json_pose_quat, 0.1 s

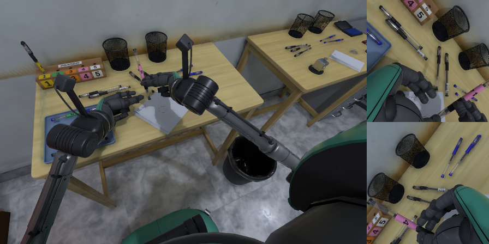R 529 -110 876, 59 71 -38, 59 -70 -40, 6, tips 15 35 125, 24 55 126, 7 56 125, -10 41 62, -21 40 56. L 505 -64 851, 31 -92 -23, -77 -38 51, 24, tips 15 -27 125, 24 -66 125, 6 -66 125, -10 -41 66, -21 -39 59. Base. Head -24 46. Camera 151 -33 1228, 49 -28 -83, -40 -91 8
{"right": {"position": [0.529, -0.110, 0.876], "rotation": [0.344, -0.812, -0.178, -0.437], "gripper": 0.006, "thumb": [0.015, 0.035, 0.125], "index": [0.024, 0.055, 0.126], "middle": [0.007, 0.056, 0.125], "ring": [-0.010, 0.041, 0.062], "little": [-0.021, 0.040, 0.056]}, "left": {"position": [0.505, -0.064, 0.851], "rotation": [0.486, 0.737, -0.269, 0.385], "gripper": 0.024, "thumb": [0.015, -0.027, 0.125], "index": [0.024, -0.066, 0.125], "middle": [0.006, -0.066, 0.125], "ring": [-0.010, -0.041, 0.066], "little": [-0.021, -0.039, 0.059]}, "base": [0.000, 0.000, 0.000], "head": [-0.418, 0.805]}

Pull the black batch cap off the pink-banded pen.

{"right": {"position": [0.530, -0.110, 0.875], "rotation": [0.344, -0.812, -0.176, -0.437], "gripper": 0.000, "thumb": [0.016, 0.042, 0.123], "index": [0.023, 0.051, 0.125], "middle": [0.006, 0.054, 0.124], "ring": [-0.010, 0.041, 0.061]}, "left": {"position": [0.513, -0.090, 0.844], "rotation": [0.490, 0.736, -0.267, 0.384]}, "head": [-0.417, 0.803]}
